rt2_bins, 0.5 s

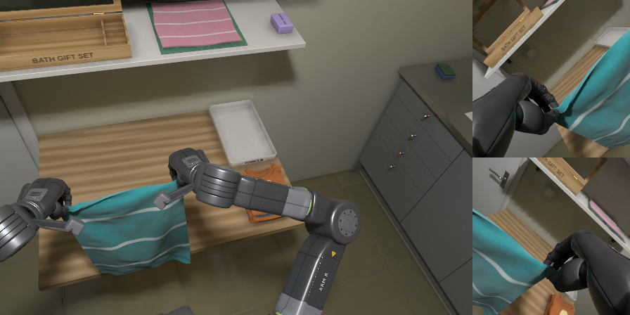R 438 -130 512, 23 6 -97, 96 17 24, 0, tips 14 45 122, 21 58 126, 4 55 125, -12 50 122, -27 53 109. L 439 129 497, 22 -7 -97, -94 26 -24, 0, tips 17 -45 122, 21 -59 125, 4 -56 124, -13 -53 121, -28 -54 110. Base. Camera -77 -33 1244, 58 -26 -77, -31 -95 9

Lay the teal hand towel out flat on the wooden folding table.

0 130 128 89 128 129 128 255 128 128 128 128 128 128 128 128 128 128 128 128 128 128 128 130 128 89 128 128 128 255 128 128 128 128 128 128 128 128 128 128 128 128 128 128 128 128 128 128
